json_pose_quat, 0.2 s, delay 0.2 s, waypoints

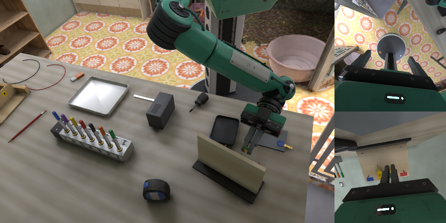R 710 -214 77, 68 -69 -24, 71 71 -1, 5. L 337 82 321, 0 0 -100, 0 -100 0, 110. Camera 1040 -421 659, -67 2 -74, 17 98 -12
{"right": {"position": [0.710, -0.214, 0.077], "rotation": [0.566, 0.299, 0.730, -0.241], "gripper": 0.005}, "left": {"position": [0.337, 0.082, 0.321], "rotation": [0.000, -1.000, -0.001, 0.001], "gripper": 0.110}}

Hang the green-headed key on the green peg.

{"right": {"position": [0.713, -0.217, 0.077], "rotation": [0.566, 0.300, 0.729, -0.240], "gripper": 0.000}}
